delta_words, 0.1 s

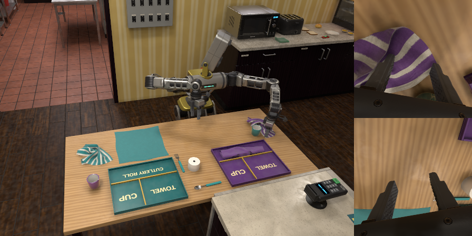R 159 1006 1427, 5 98 -17, 60 -16 -79, 51. L 669 1163 1476, 1 100 1, -47 1 -88, 56. Base. Camera 1178, 2 58 81, 100 -4 0

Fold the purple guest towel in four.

L right 0 tipaway 0 B500500500
